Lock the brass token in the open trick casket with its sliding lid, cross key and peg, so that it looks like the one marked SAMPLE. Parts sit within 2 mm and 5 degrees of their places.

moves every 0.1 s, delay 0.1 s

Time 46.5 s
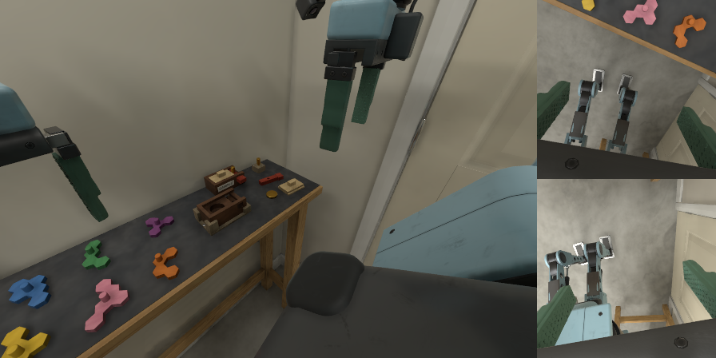C534 R526526314501600500558500581110e599490303 L445539277500600501558499581110e417503206

hold
B502497500
B508490500
B514482500
B517478500
B515480500
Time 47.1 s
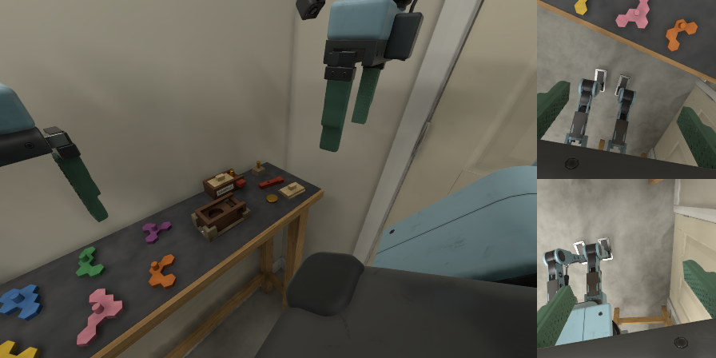C534 R526526314501600500558500581110e599490303 L445539277500600501558499581110e417502206

B510487500
hold
hold
hold
hold
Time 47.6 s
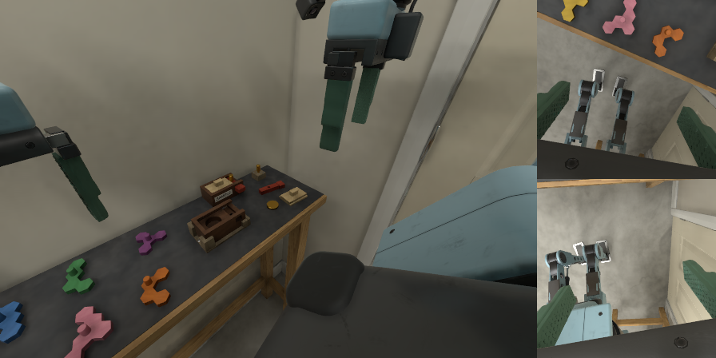C533 R526525314501600500558500581110e599490303 L445539277500600501558499581110e417503207

hold
hold
hold
hold
hold
R499501499498501500500
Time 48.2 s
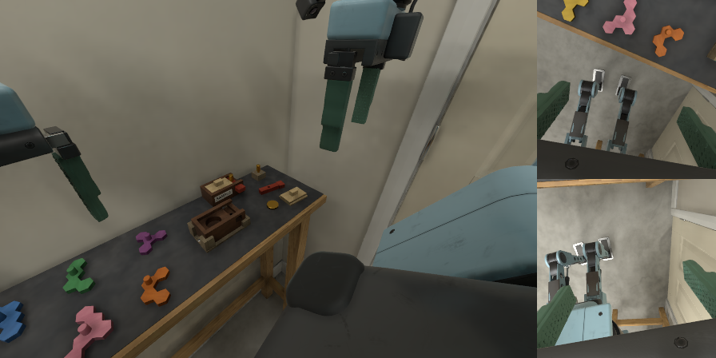C534 R526526314501600500558500581110e599490303 L445539277500600501558499581110e417503206

R497503497496503500500
R495505495494504500500
R494506494492505500500
R492506493490507500500
R490507491487509500500
